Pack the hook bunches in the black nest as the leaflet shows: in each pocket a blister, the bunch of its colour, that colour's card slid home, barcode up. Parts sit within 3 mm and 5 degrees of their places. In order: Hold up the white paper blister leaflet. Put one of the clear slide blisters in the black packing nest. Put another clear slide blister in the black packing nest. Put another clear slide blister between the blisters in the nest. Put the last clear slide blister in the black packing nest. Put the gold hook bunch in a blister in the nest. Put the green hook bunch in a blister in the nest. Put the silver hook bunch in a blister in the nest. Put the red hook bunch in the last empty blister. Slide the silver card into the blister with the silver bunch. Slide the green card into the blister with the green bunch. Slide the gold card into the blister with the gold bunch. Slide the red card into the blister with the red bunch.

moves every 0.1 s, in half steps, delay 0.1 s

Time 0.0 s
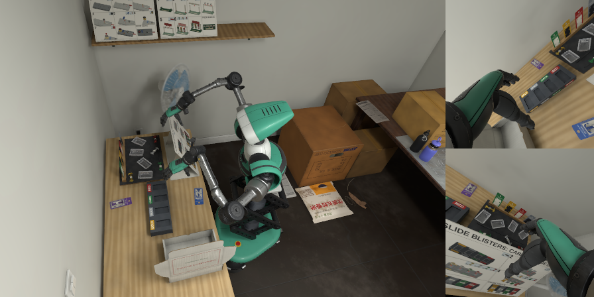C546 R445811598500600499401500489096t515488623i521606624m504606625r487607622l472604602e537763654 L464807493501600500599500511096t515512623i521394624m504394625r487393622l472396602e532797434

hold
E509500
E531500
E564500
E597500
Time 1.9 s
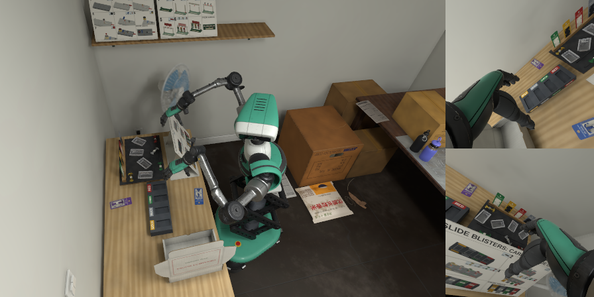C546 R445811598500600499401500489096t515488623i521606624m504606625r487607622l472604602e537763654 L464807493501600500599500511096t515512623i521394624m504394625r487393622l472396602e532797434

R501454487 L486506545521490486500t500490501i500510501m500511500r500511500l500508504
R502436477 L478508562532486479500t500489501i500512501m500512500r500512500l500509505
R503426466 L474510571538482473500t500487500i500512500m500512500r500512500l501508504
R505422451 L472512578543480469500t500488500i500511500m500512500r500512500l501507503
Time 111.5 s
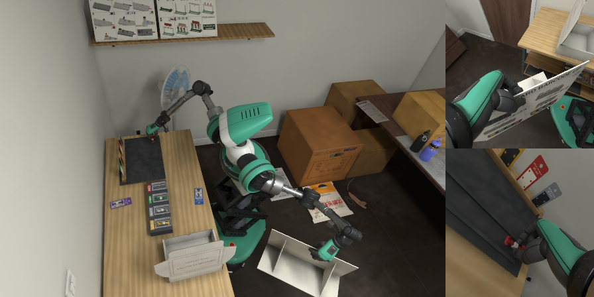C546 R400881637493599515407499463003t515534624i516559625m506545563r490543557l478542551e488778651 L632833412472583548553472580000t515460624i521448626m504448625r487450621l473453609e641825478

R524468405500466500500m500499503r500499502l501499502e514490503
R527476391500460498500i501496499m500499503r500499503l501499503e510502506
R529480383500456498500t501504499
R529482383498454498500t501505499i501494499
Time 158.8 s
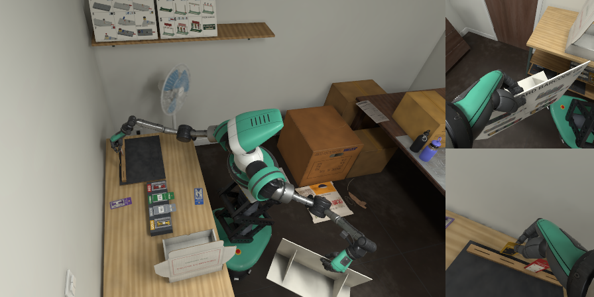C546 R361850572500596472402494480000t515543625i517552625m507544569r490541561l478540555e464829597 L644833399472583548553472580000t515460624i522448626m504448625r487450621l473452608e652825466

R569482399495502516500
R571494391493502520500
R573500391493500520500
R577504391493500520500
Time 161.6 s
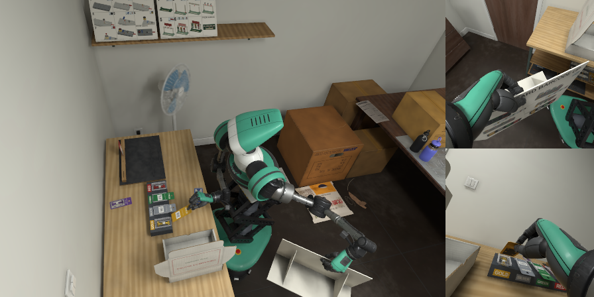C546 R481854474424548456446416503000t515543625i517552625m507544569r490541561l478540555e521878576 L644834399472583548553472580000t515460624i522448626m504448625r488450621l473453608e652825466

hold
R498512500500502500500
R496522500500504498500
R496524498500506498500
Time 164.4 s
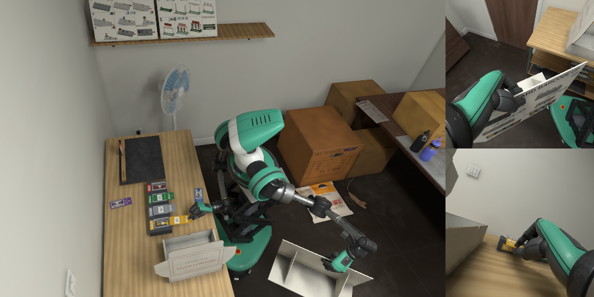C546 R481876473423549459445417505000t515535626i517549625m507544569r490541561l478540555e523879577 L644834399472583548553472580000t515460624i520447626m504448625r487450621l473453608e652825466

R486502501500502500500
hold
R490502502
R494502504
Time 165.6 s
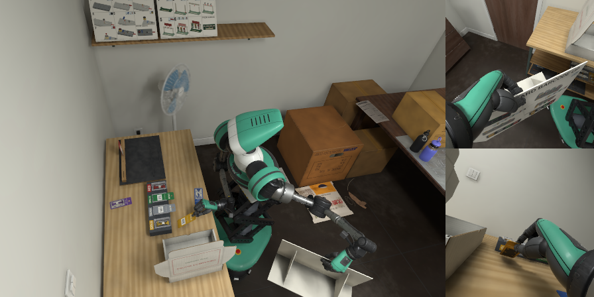C546 R488872476423549459445417505000t515544625i517554626m507544569r490541561l478540555e525879578 L644834399472583548553472580000t515460624i520447626m504448625r487450621l473453608e652825466

R474420495
R470428495
R480456497
hold
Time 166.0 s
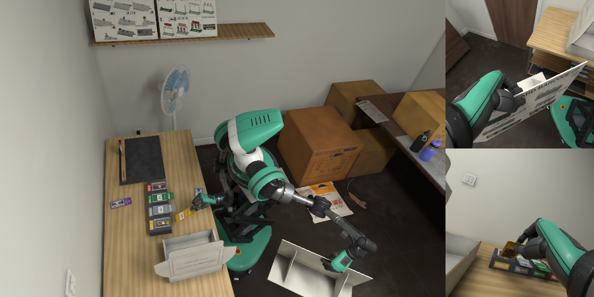C546 R484856475423549460445417505000t515543624i517553625m507544569r490541561l478540555e525879575 L644834399472583548553472580000t515460624i520447626m504448625r487450621l473453608e652825466

R498498500 Li499521490l499501500
hold
hold
Li497519490r501501500l500501500
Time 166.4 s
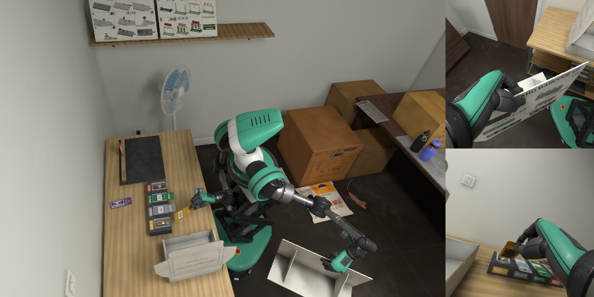C546 R483853474423549459445417505000t515543624i517553625m507544569r490541561l478540555e524879574 L644834399472583548553472580000t515460624i522448626m504448625r487450621l472453608e652825466

hold
hold
hold
Li496518491m500502499r500502499l501502499
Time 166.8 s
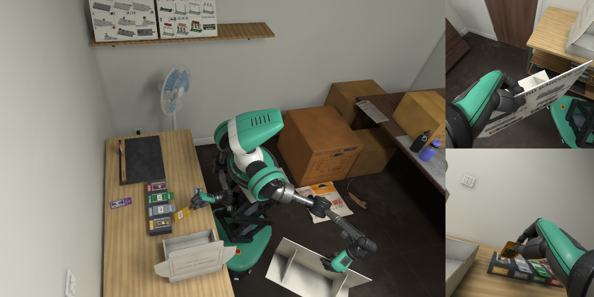C546 R483853474423549459445417505000t515543624i517553625m507544569r490541561l478540555e524879574 L644834399472583548553472580000t515461624i523448625m504448625r488449622l472452609e652825466

hold
hold
hold
R488510497
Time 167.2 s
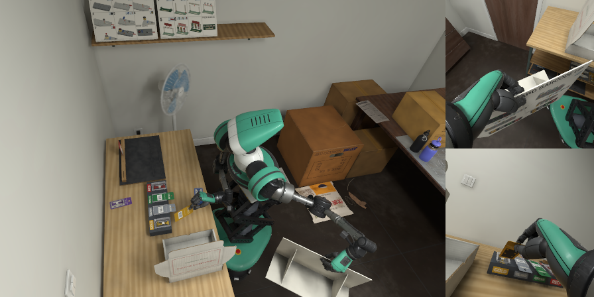C546 R483853474423549459445417505000t515543624i517553625m507544569r490541561l478540555e524879574 L644834399472583548553472580000t516461624i523448625m504448625r488449622l473452609e652825466

R478518493 Ll502502499
R478518493502500500500e482498499
R482516495
R488514497
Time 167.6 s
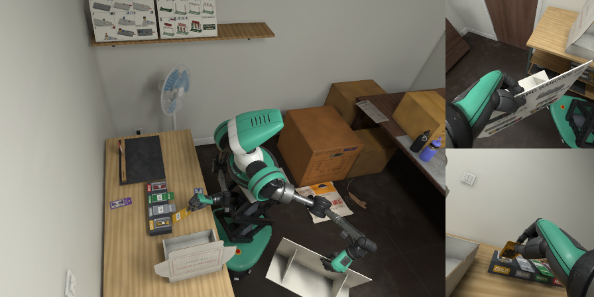C546 R480856473423549459445417505000t515543624i517553625m507544569r490541561l478540555e522878574 L644834399472583548553472580000t516461624i523448625m504448625r488449622l473452609e652825466

R494512500
R494510500
R492508500
R492508498
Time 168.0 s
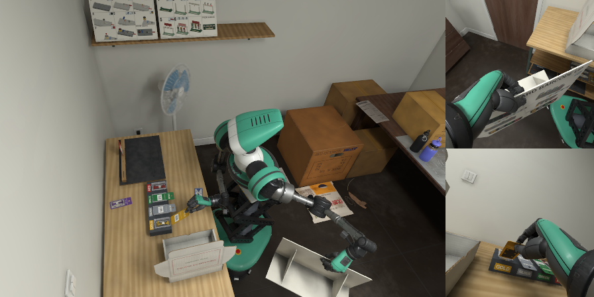C546 R478859473423549460445417505000t515543624i517553625m507544569r490541561l478540555e521878574 L644834399472583548553472580000t516461624i523448625m504448625r488450622l474453609e652825466

R494508500
R502514502
R512524503
R518532505
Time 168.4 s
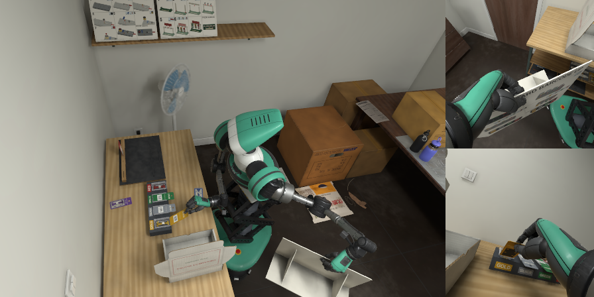C546 R477862472423549460445417505000t515544624i517553625m507544569r490541561l478540555e521878575 L644834399472583548553472580000t516461624i523448625m504448625r488450622l474453609e652825466

R518536505 Lt502473487i496519491r500502499
R512536503
R508534502
R504532502
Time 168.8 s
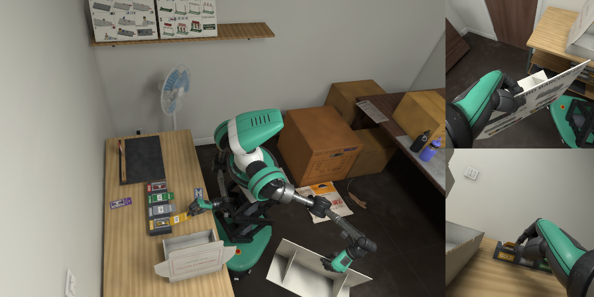C546 R480868473423549460445417504000t515543624i517553625m507544569r490541561l478540555e523879576 L644834399472583548553472580000t516460624i522448626m504448625r488450622l474453609e652825466

R500526500
R496520500
R492514500
R488510497
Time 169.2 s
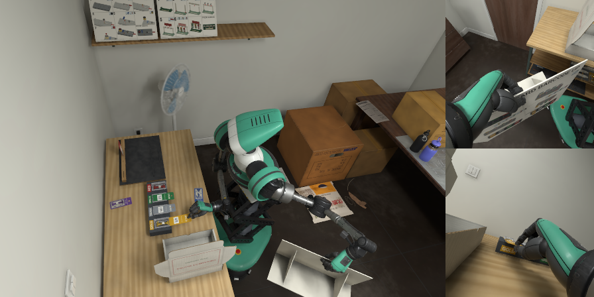C546 R481875473422549460445416505000t515542624i517553625m507544569r490541561l478540555e523879577 L644834399472583548553472580000t515460624i521447626m504448625r487450621l474453608e652825466

R486506497
R490504498
hold
hold
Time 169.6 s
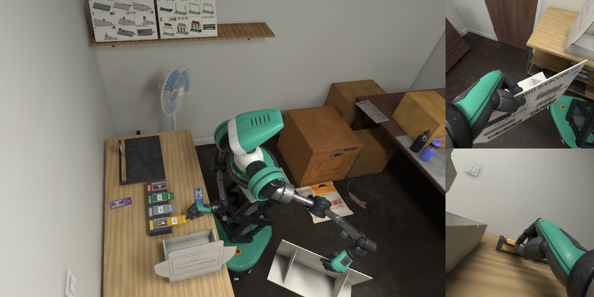C546 R478877473422549460445416505000t515541625i517554626m507544569r490541561l478540555e522878577 L644834399472583548553472580000t515460624i521447626m504448625r487450621l474453608e652825466

hold
Rt501503499i500497499
Rt500499500i500499500
Ri500501500 Lt502474488i499521490m500503499l500501499
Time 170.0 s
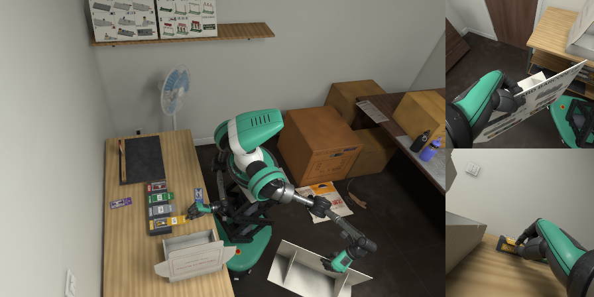C546 R478877472422549460445416505000t515541625i517554626m507544569r490541561l478540555e522878576 L644834399472583548553472580000t515460624i521447626m504448625r487450621l474453608e652825466

Rt500499500i500502500
Rt500498500i500503500
Rt500497500i500504500
Rt500492500i499507500m500500502r500500502l500500502
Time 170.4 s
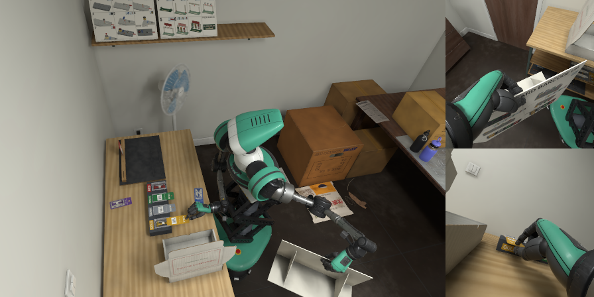C546 R478877472423549460445417504000t514539625i517556626m507544569r490541561l478540555e522878576 L644834399472583548553472580000t515460624i520447626m504448625r487450621l473453608e652825466

Ri499505500m500500504
Rt501495500m500500502r500500502
Ri499501500m500500502r500500502l501500502
Rm500500502r500500502
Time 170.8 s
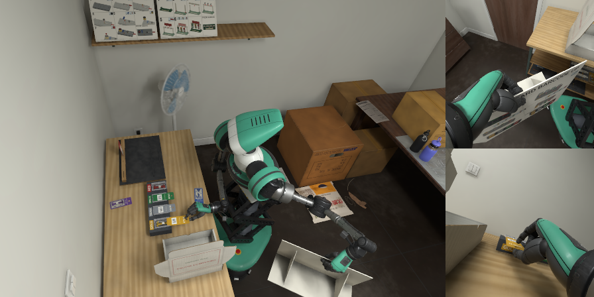C546 R478877472423549460445417505006t514532625i516562626m507544572r490541563l478540557e522878576 L644834399472583548553472580000t515460624i520447626m504448625r487450621l473453608e652825466

Rr500500502
R502500504l500500501
R510500506m499500501
R518498507
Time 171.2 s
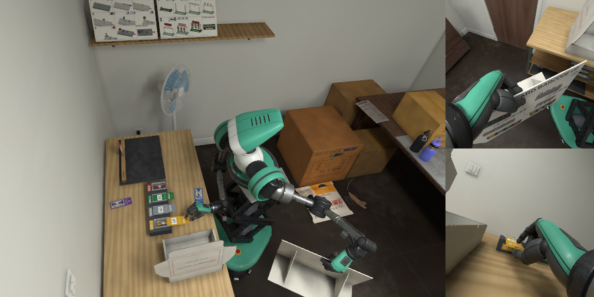C546 R478877473423549460445417505007t515531625i515562626m507544573r490541565l479540559e522878577 L644834399472583548553472580000t515460624i520447626m504448625r487450621l473453608e652825466

R520494507
R516492505
R508490502
R496490500
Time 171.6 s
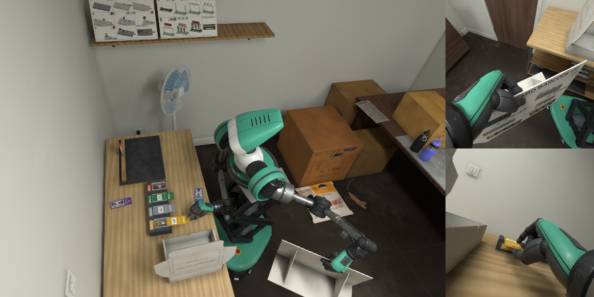C546 R482876474423549460445417505007t515531625i515562626m506544574r490541566l478539559e524879578 L644834399472583548553472580000t515460624i520447626m504448625r487450621l473453608e652825466

R484494497
R472496495
R458498492
R448498490
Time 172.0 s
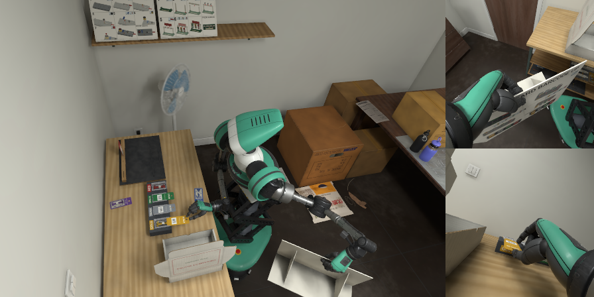C546 R479874473423549460445417504007t515531625i515562626m506544574r490541566l478539559e523879577 L644834399472583548553472580000t515460624i520447626m504448625r487450621l473453608e652825466

R445498487
R448496490
R460498492e474496495
R474498495
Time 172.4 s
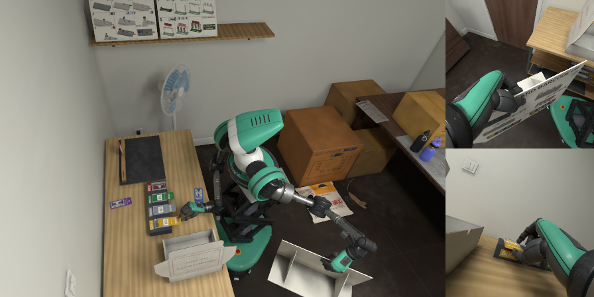C546 R468874471423549460445417505007t515531625i515562626m506544574r490541566l478539559e518878575 L644834399472583548553472580000t515460624i520447626m504448625r487450621l473453608e652825466

R480498497
R488500499
R496500500
hold
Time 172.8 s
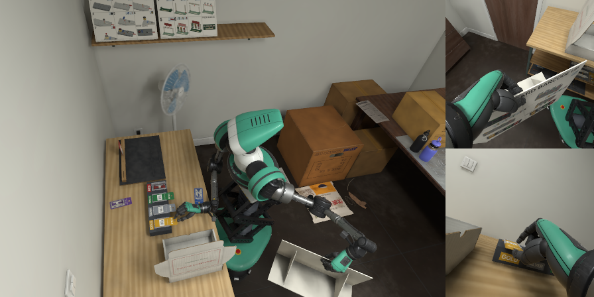C546 R464874470423549460445417505007t515531625i515562626m506544574r490541566l478539559e515877574 L644834399472583548553472580000t515460624i520447626m504448625r487450621l473453608e652825466

hold
hold
R520494509 Lt502474488
R531486521502500498500
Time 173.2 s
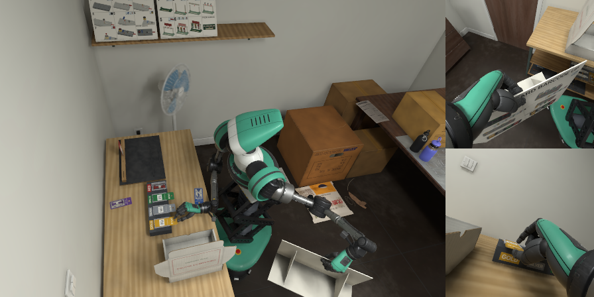C546 R463874470423549460445417505007t515531625i515562626m506544574r490541566l478539559e515877574 L644834399472583548553472580000t515460624i520447626m504448625r487450621l473453608e652825466

R496472540506500494500 Lm500503498
R450460554508500490500
R417454562511500486500
R403450566513502485500t500498500i500502500e458484542 Ll500500501
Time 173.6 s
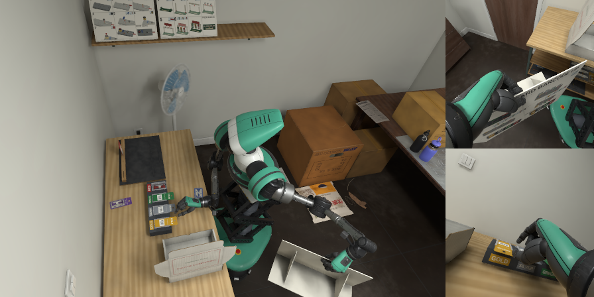C546 R462868477425554462441419501007t515531625i515562626m506544574r490541566l478539559e515877581 L644834399472583548553472580000t515460624i520447626m504448625r487450621l473453608e652825466

R399448566513502485500t500496500i500504500e448480536
R399448564515502485500e447478530
R399450564515502485500e443474523
R399450566515502483500e439468521
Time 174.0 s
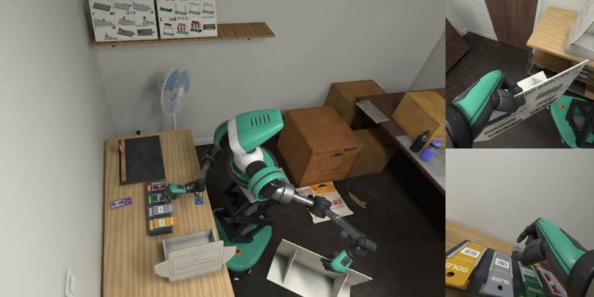C546 R440858491432566468432427494012t515528625i516565625m506544574r490541566l478539559e505873588 L644834399472583548553472580000t514460624i520447626m503448625r487450622l472453609e652825466

R399452568517500481500e439464521
R399454570517500481500e439458521
R403458574515502481500e441454521
R404460578515502483500e445452524
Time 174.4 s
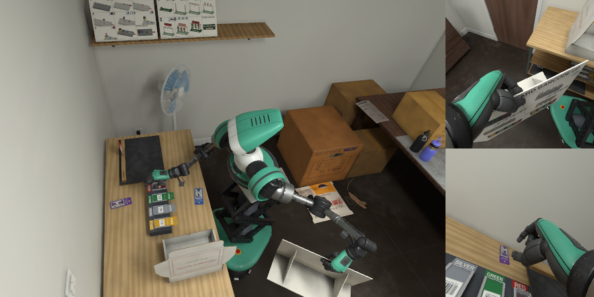C546 R418848506441578478423438486013t515527625i516566626m506544574r490541566l478539559e491865593 L644833399472583548553472580000t514460624i520447626m503448625r487450622l472453609e652825466

R406464584517502481500e449450524
R410470588517502481500e455448524 Lt502474488m501503499l501501499
R414474590517502481500e463448524
R416480596517502481500
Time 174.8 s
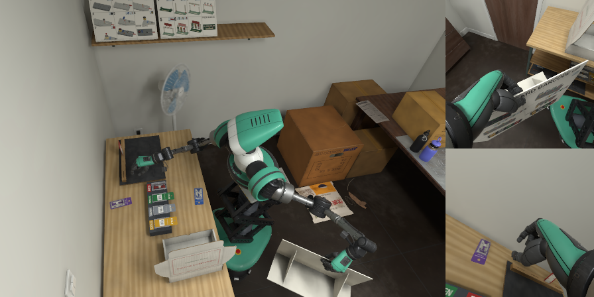C546 R398841524452587489415451480013t515527625i516566626m506544574r490541566l478539559e480854598 L644834399472583548553472580000t514460624i520447626m504448625r487450622l472453609e652825466

R421486601515502483500
R425492605515500483500
R431498607517500483500
R435502611515502483500
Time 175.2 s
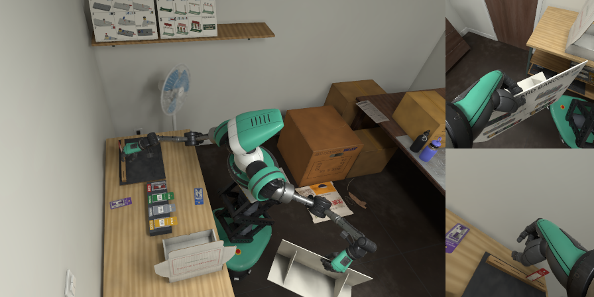C546 R381838546465594500409467475013t515527625i516566626m506544574r490541566l478539559e474844602 L644834399472583548553472580000t514460624i520447626m504448625r487450621l472453608e652825466

R441506611515502485500
R443508614515502485500
R443512614515502485500
R445514610513502487500
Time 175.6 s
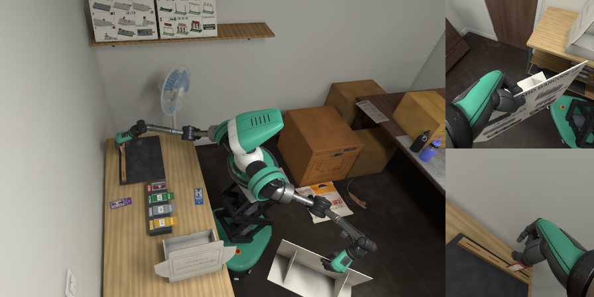C546 R367839571478597512406482473013t515527625i516566626m506544574r490541566l478539559e469834605 L644834399472583548553472580000t514460624i520447626m504448625r487450621l472453608e652825466

R452518598513500489500
R460522580510500492500
R473526557508502496500 Lr500501500l502501499
R482528535506502498500
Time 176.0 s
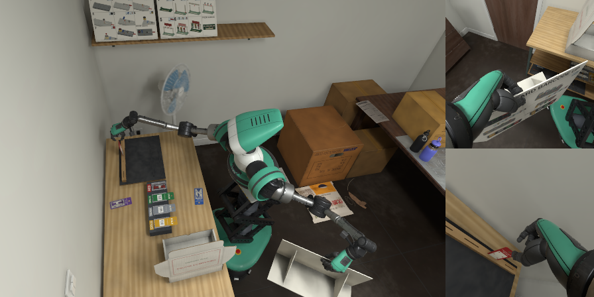C546 R358842590487597519404492472013t515527625i516566626m506544574r490541566l478539559e465824602 L644833399472583548553472580000t514460624i520447626m504448625r487450621l472453608e652825466

R491518516
R496506504
hold
R500500500500500500500
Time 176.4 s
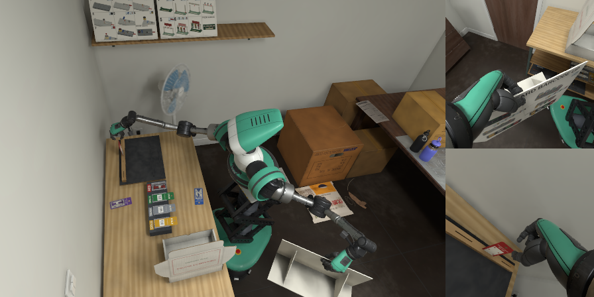C546 R355847597488597522404495473013t515527625i516566626m506544574r490541566l478539559e464823601 L644834399472583548553472580000t514460624i520447626m504448625r487450622l473453608e652825466

hold
hold
R498514500
R496526498500500498500
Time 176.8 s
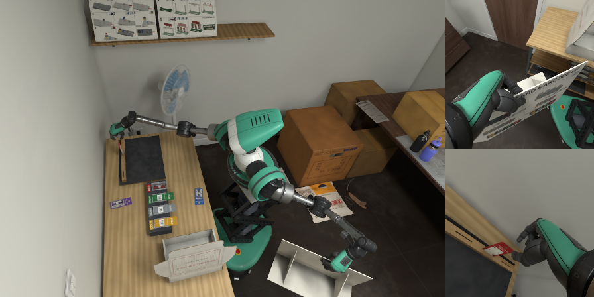C546 R355847597488597522404495473013t515527625i516566626m506544574r490541566l478539559e464823600 L644834399472583548553472580000t514460624i520447626m504448625r487450622l473453608e652825466

R496534498
R498534500
R500532500 Li499521490r501502499l500501500
R500524500
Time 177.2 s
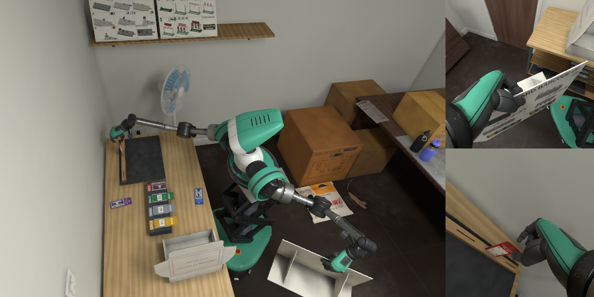C546 R354854597489597522404496473013t515527625i516566626m506544574r490541566l478539559e464825600 L644834399472583548553472580000t514460624i520447626m504448625r487450622l473453608e652825466

R500516500
R500512500 Lt502474488i498519491
hold
hold
